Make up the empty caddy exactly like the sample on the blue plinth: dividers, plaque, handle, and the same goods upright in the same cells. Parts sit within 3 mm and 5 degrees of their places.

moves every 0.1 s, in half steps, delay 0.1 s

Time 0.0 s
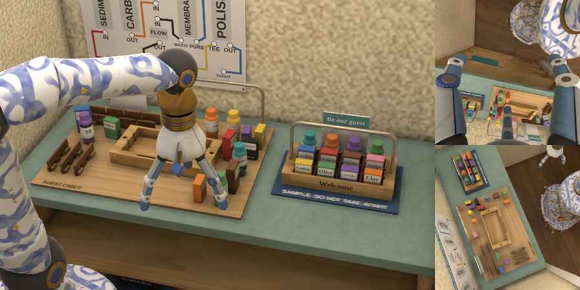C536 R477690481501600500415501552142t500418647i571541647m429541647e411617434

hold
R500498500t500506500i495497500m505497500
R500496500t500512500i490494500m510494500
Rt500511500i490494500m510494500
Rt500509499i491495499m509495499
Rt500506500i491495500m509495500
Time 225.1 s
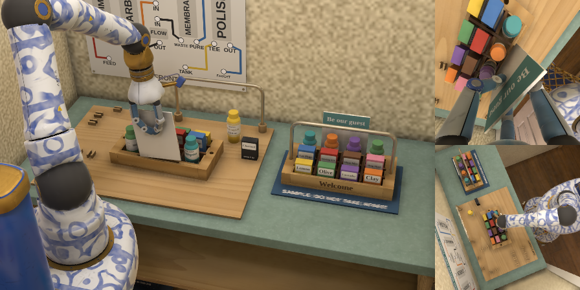C536 R450732594509599494470497405000t500490646i504504646m494503646e401628542

R503500495
R500502500
R497502505
R493500508
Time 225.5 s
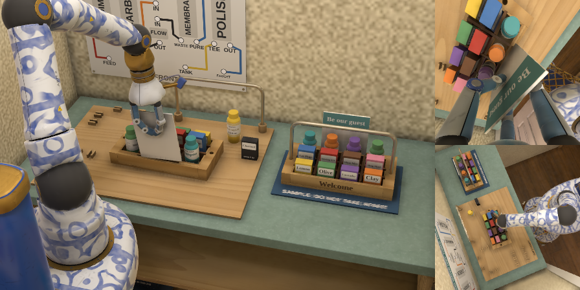C536 R450733593509599494470497405000t500490646i504504646m494503646e402628542

R491502508
R492502506
R495504507
R500508503501500504500
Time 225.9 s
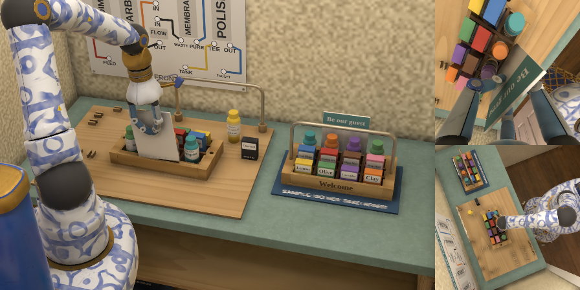C536 R448733595509599494470497405000t500490646i504504646m494503646e401629543

R503510500502500509500
R506508498503500510500
R507508497503500507500
R507508497503500507500
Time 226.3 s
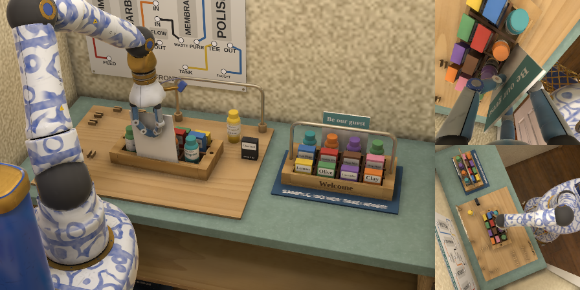C536 R449735595503600496470497405000t500490646i504504646m494503646e403629544

R503508497502500506500
R503510497503500503500
R503510497501500502500
R503510500500500503500
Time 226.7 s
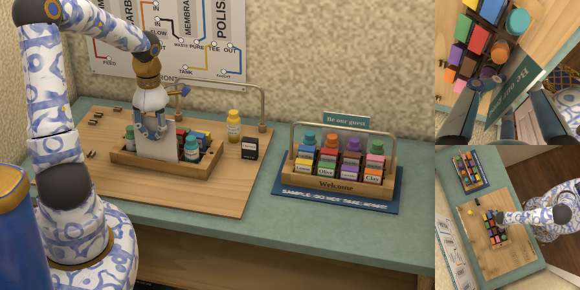C536 R450738594500600497470497405000t500490646i504504646m494503646e406630545

R501510502
R500510500
R500510497
R502510499
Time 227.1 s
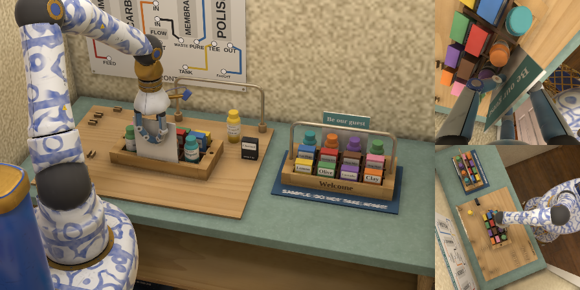C536 R450740594499600497470497405000t500490646i504504646m494503646e406631547

R500506500
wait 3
Rt500513493i484490489m516491489
Rt500501499i498499499m502499499
Rt500499500i501500500m499500500
R500502500t500499500i501501500m499501500
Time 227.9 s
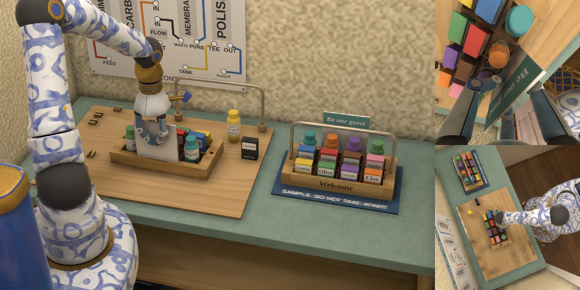C536 R450741594499600497470497405001t500488647i505504646m493504646e406631547

Rt500499499i501501499m499501499
Rt500498499i502501499m498501499
Rt500492500i509504500m493504500
Ri509504500
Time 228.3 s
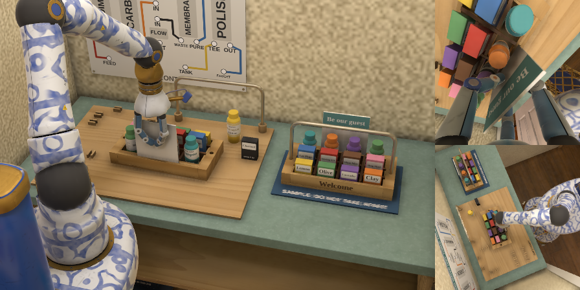C536 R450741594499600497470497405006t500486646i507506646m491505646e406631548

Rt500496501m494503501
Rt500501500
Ri502501501
hold
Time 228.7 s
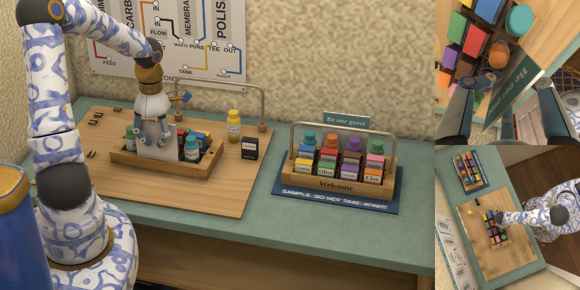C536 R450741594499600497470497405021t500480647i515509646m485509646e406631548

hold
hold
hold
R500480500t500498500i501500500m498501500
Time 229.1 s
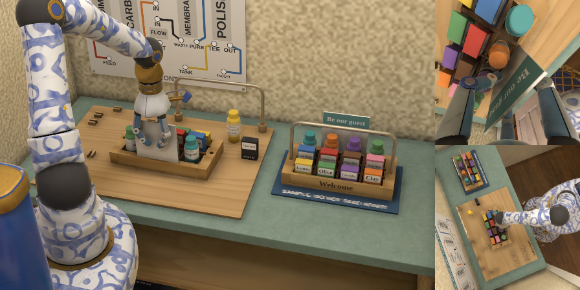C536 R450741594499600497470497405021t500481646i516510647m484509647e406631548

R500456500t500495500i504502500m495503500
R502428499500496500500
R505412496500488500500
R514418489503466500500i502501500
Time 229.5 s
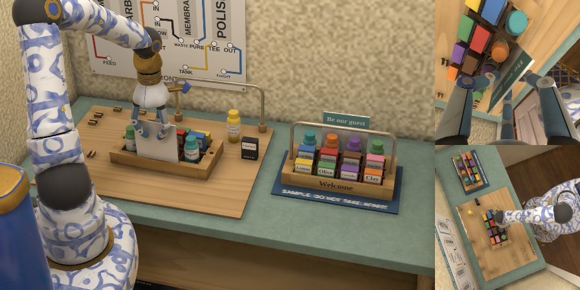C536 R450732594499600498471497404029t500477647i519511647m481511646e406628542

R523436484503444500500
R530462496504432499500
R531486516504428499500
R534498532504426499500
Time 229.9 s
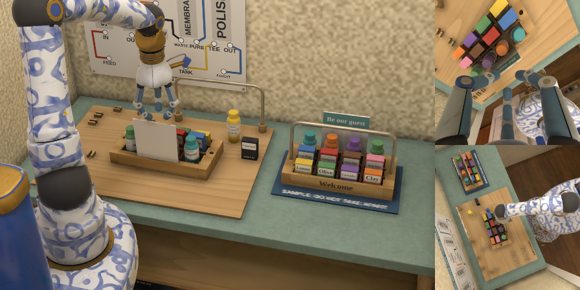C536 R455718592500600501509501400032t500476646i521512647m479512647e411623532

R534498539505424496500
R534498545505424496500
R533498548506424495500
R535500549506424495500
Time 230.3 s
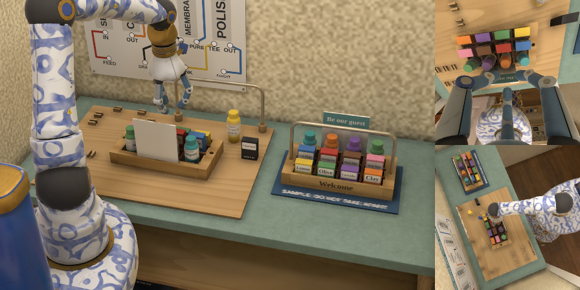C536 R462717601501600504562502421032t500476646i521512647m479512647e415625539

R535498549506424495500
R533498550505426493500
R533500553505426493500
R535500556505424491500
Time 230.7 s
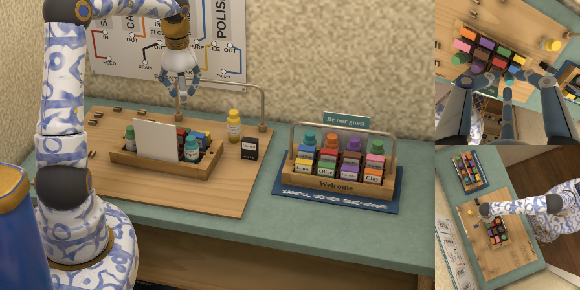C536 R470717612502600508595501468032t500476646i521512647m479512647e422630546

R535498556505424491500
R533498553505426491500
R534500555505426491500
R534500555504426489500
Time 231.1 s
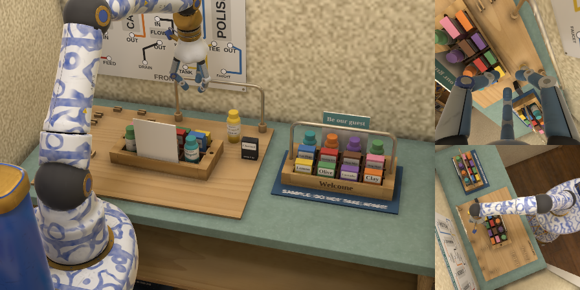C536 R477716625503599512596494526032t500476646i521512647m479512647e429636553

R534500555504424486500
R532500556504426486500
R533502553504430486500
R530508547503436487500
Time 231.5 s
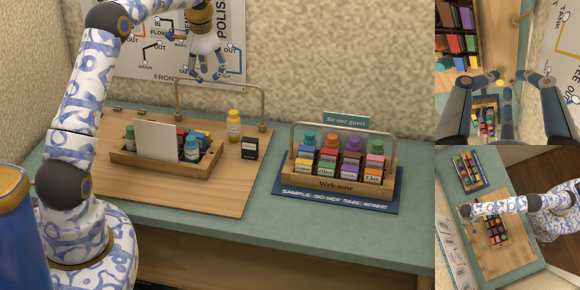C536 R485716637504599516566485573032t500476646i521512647m479512647e438645559

R524512540504444489500
R517518530504460492500
R511520517502478496500
R505512506500490497500
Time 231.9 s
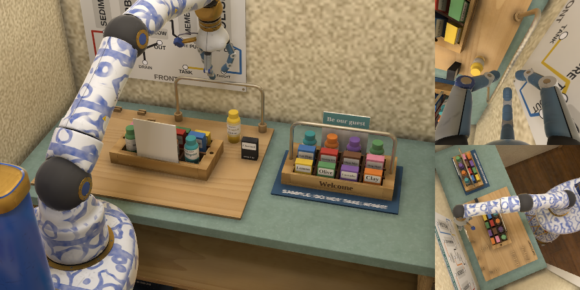C536 R490719646505598520530480593032t500476646i521512647m479512647e445654564

hold
hold
R500500500
hold
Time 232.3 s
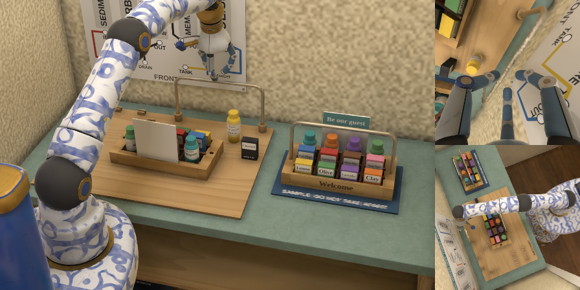C536 R491720647505598520525479595032t500476646i521512647m479512647e446655565

hold
R501512502502502499500
R505528503
R505536506500502500500
R505540506
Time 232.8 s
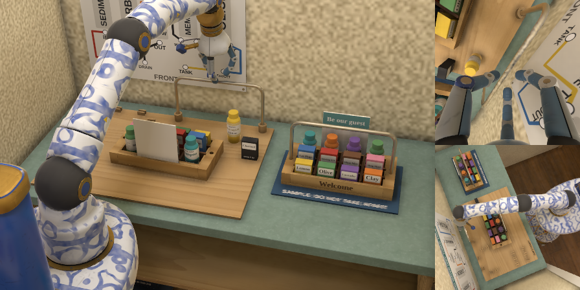C536 R491723647506598521526479594032t500476646i521512647m479512647e446656565

R502534506
R501524504
R500512503
hold
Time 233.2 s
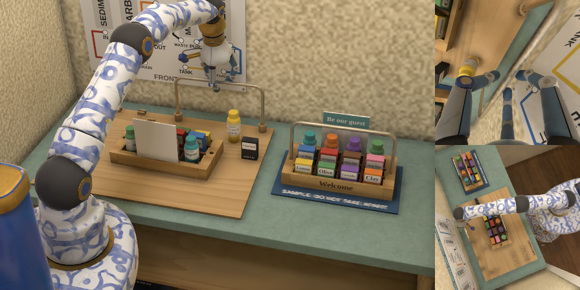C536 R492731649506598520527479594032t500476646i521512647m479512647e447660567

hold
hold
Rt500505500i495497500m504498500
hold
Rt500505500i495497500m504497500
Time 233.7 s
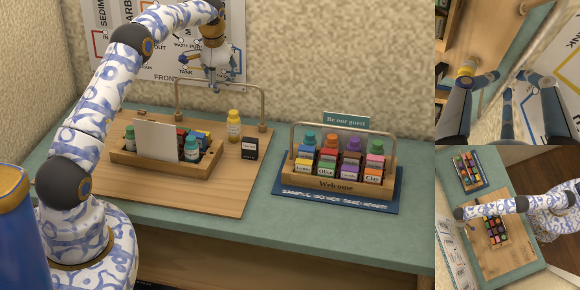C536 R492731649506598520526479594030t500477647i520512647m480512647e447660567

Rt500505500i495497500m504497500
Rt500505500i495497500m504497500
Rt500505500i495497500m505498500
Rt500505500i495497500m505498500
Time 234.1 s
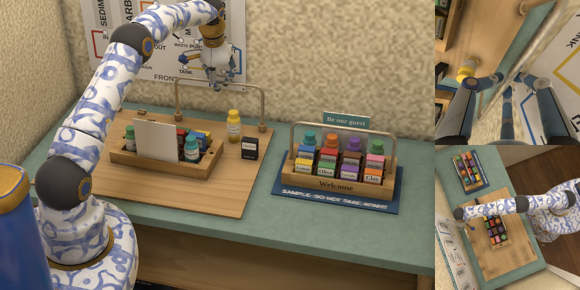C536 R492731649506598520526479594016t500484647i514508647m485508647e447660567

Rt500505500i495497499m505498500
Rt500505500i495497499m505497500
Rt500505500i495497500m505497500
Rt500505500i496497500m505497500
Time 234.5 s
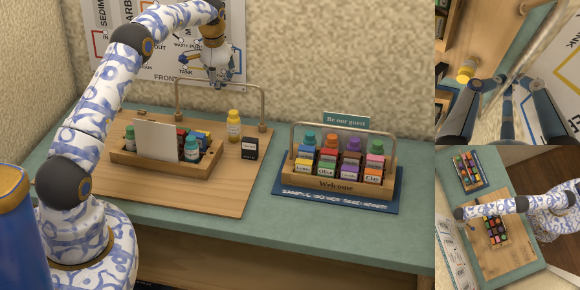C536 R492731649506598520526479594004t500491647i508505647m490506647e447660567

Rt500501499i499499499m502499499
Rt500510495i488493492m512493492
Rt500518489i478487484m522487484
Rt500523486i473484478m527484478
hold
Rm526485479
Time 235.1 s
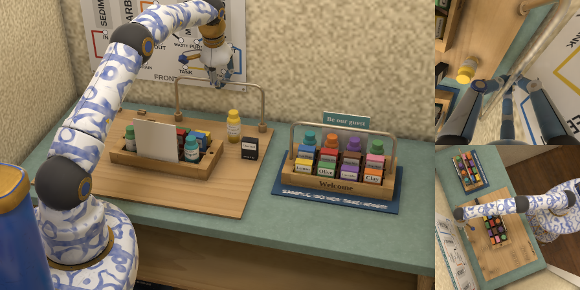C536 R492731649506598520527479594000t500494646i505503646m495504646e447660567

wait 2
R502482499
R499460498
R496436495
R488420489498502501500
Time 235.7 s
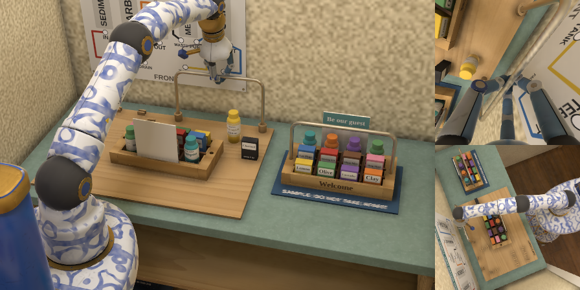C536 R492725648506598521526479594000t500494646i505503646m495504646e446659567

R468424470494502502500
R448438452493502503500e456434468
R437460438490502503500
R432478432488504504500
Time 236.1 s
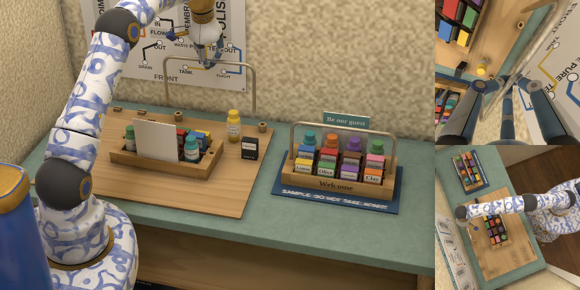C536 R484711641505598517528482594000t500494646i505504646m495504646e441648561

R434490435488504504500
R435498439488502504500
R443502446488502504500
R449506449488502504500
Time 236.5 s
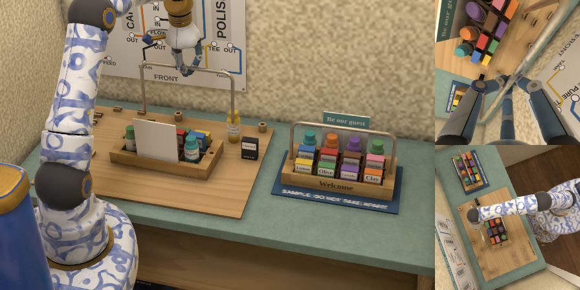C536 R469709626503600509530490595000t500494646i505504646m495504646e431635551

R454510455490502503500
R460512460491502502500
R466516468494502502500
R476520476494502502500
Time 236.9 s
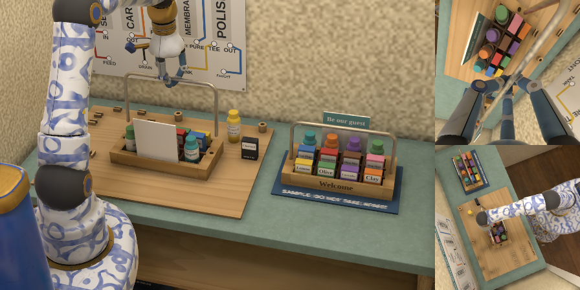C536 R460712617501600503532496595000t500494646i505504646m495504646e426629544

R485522484
R491522492
R496516495
R499512498498500501500
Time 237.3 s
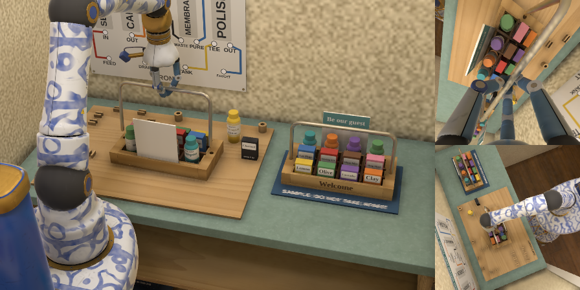C536 R456717614500600501533499595000t500494646i505504646m495504646e424628543

hold
hold
hold
hold
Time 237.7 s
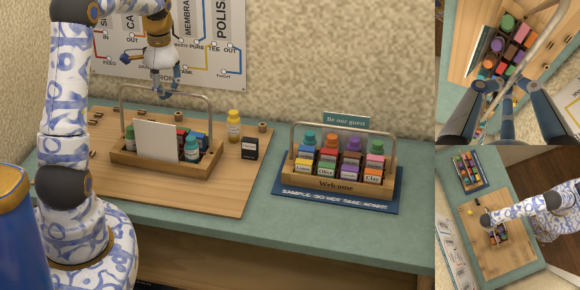C536 R456718614500600501533499595000t500494646i505503646m495504646e424629544

hold
hold
hold
R500506500
R501512502
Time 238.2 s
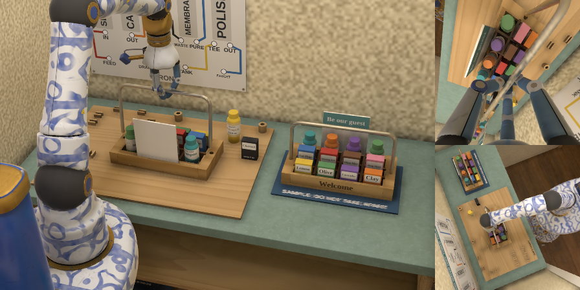C536 R456718614500600501533499595000t500494646i505504646m495504646e424629544

R503514503
R503514503
R501516502
R500516500
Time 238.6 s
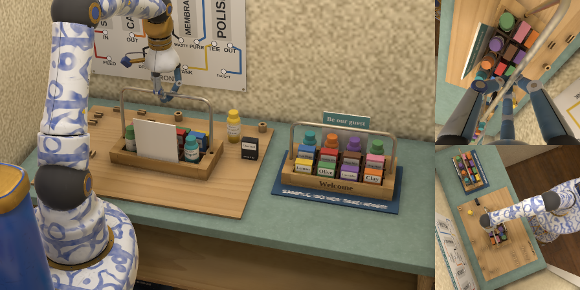C536 R457721614500600501533499595000t500494646i505504646m495504646e425630545

R499512498
R499510498
R500506500
hold
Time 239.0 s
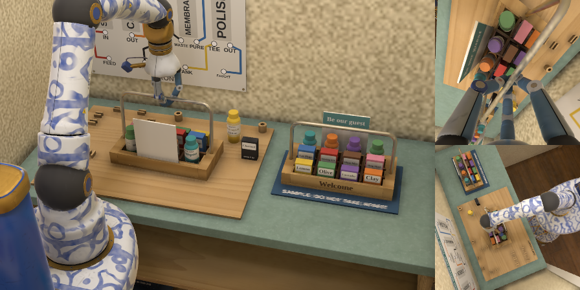C536 R457724614500600501533499595000t500494646i505504646m495504646e425630546

hold
hold
hold
R499506496
R497514490
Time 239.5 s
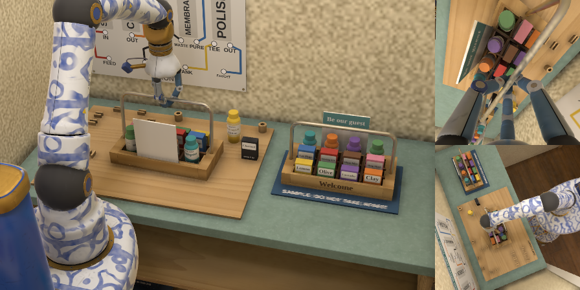C536 R457725614500600501533499595000t500494646i505504646m495504646e425631546

R494520487
R494520487
R497516490
R498512491
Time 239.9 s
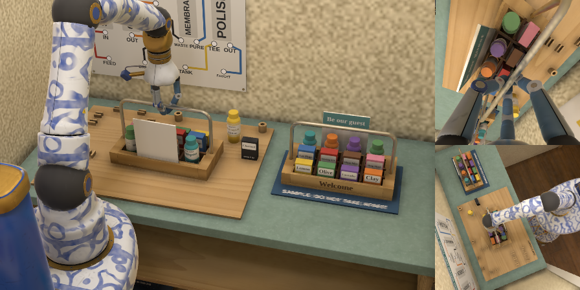C536 R456729612500600501533499595000t500494646i505504646m495504646e425630546

R499506493
hold
R500500500
hold
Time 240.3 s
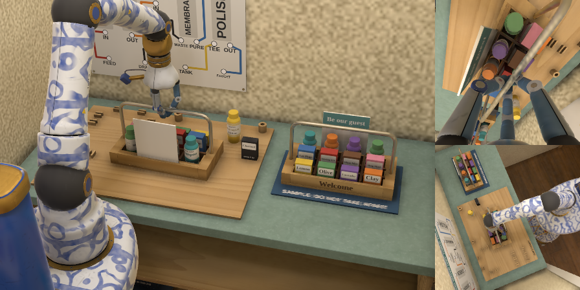C536 R456730611500600501533499595000t500494646i505504646m495504646e425630545

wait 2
Rt500517489i477486482m522487483
Rt500503495i492495492m507495492
Rt500488499i510506499m490505499
Rt500483501i517510501m483510501
Rt500483502
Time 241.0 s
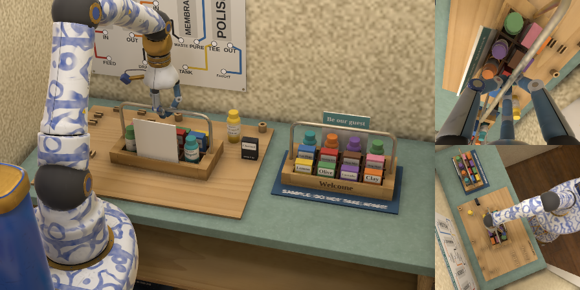C536 R456730611500600501533499595000t500491645i507504644m493504644e425630546

hold
Ri504502500
hold
hold
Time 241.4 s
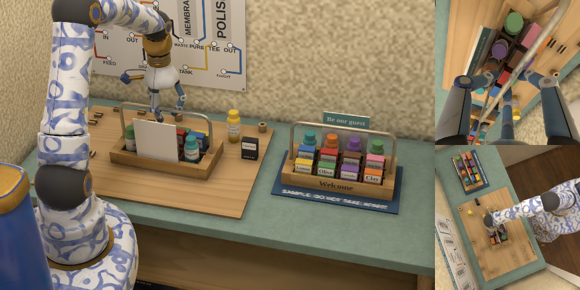C536 R456730611500600501533499595035t500474647i522513647m478513647e425630546

hold
R500484500
R499464498
R498440494
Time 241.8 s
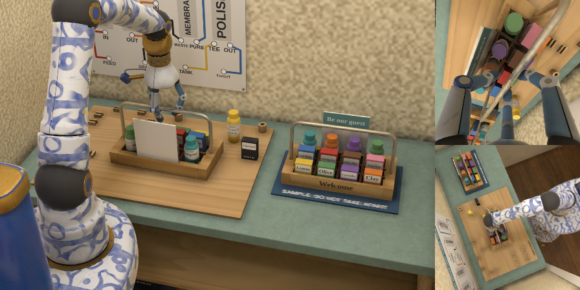C536 R456729611500600501533499595036t500474647i522513646m477513647e425630545

R495424484
R485432456
R475446430
R468458415
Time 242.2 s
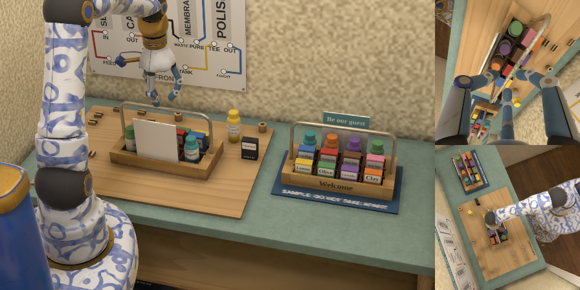C536 R454715606500600501533499595036t500474647i522513646m477513647e423624536

R466470410
R466478410
R465482412
R469490420
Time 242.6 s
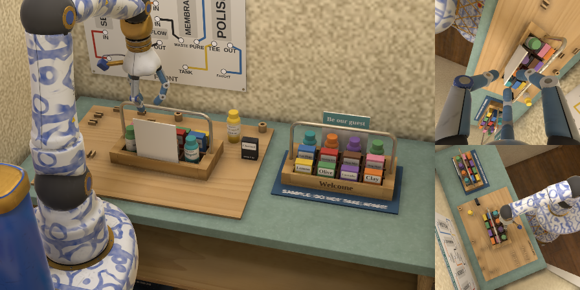C536 R447707587500600502533498595036t500474647i522513646m477513647e419618515

R474498433498500501500
R483508457
R491514476
R497510490
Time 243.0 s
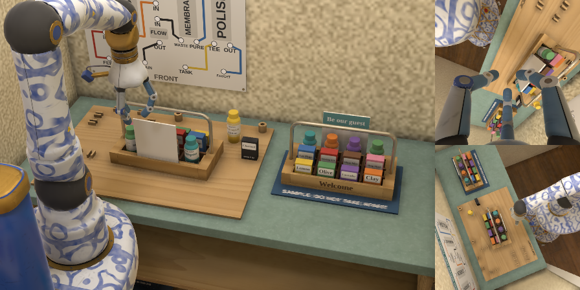C536 R441707572500600502533498595036t500474647i522513646m477513647e417617499

hold
hold
hold
hold
